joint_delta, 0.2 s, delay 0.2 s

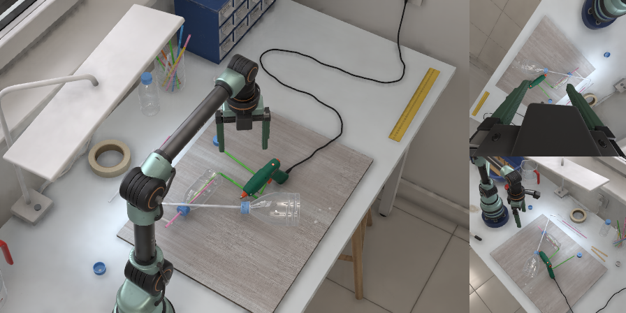R joints 49 -1 86 94 140, 239 -273 374, 2 -2 -100, 15 99 -2, 80. Camera -778 -24 1673, 60 -14 -79, -22 -98 0

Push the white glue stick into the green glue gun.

R491486534476489460
